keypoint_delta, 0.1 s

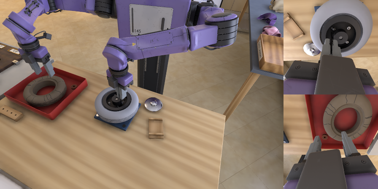R -429 466 563, 0 100 0, -98 0 21, 56. L -76 496 458, 0 100 1, -78 0 63, 8. Base. Camera 637, 1 73 68, 100 -2 0

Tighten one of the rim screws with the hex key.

R500500500 L501500500510500498491500503 B500500500
